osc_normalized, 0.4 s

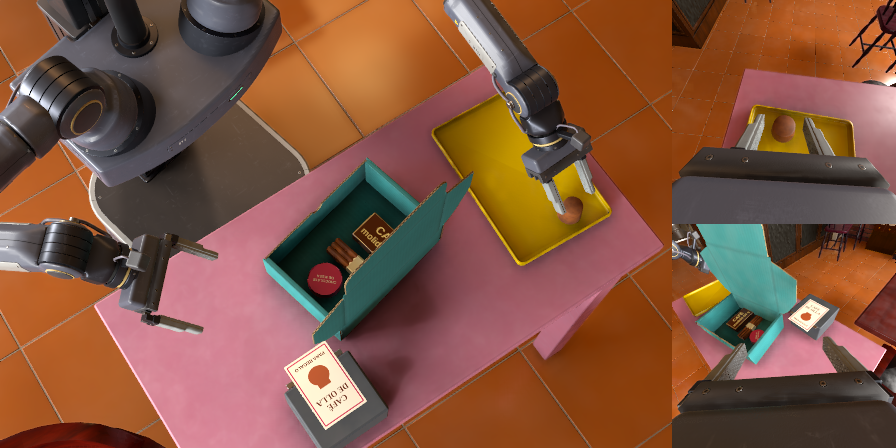R 477 -273 241, 67 47 -57, 57 -82 0, 110. L 778 321 70, 69 -13 -71, -19 -98 0, 56. Base. Camera 960 -419 1813, -24 22 -94, 72 69 -2

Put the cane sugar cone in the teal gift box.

[0.000, 0.000, 0.000, 0.000, 0.000, 0.000, -1.00, 0.036, -0.009, -0.095, 0.000, 0.000, 0.000, -0.01, 0.000, 0.000, 0.000]
